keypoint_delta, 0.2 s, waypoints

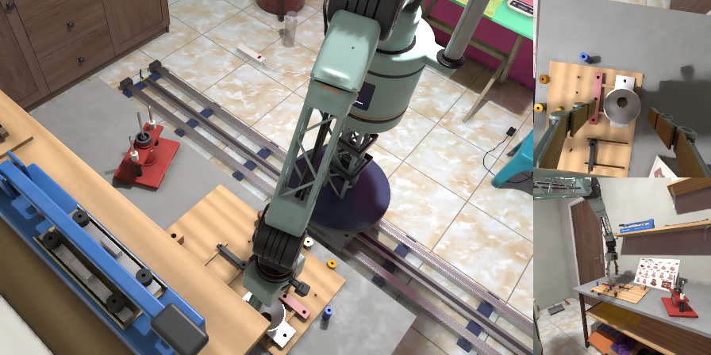R 82 1153 448, 0 100 0, -65 0 -76, 125. Camera 1262, 6 80 59, 100 -7 0

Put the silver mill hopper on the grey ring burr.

R500508499
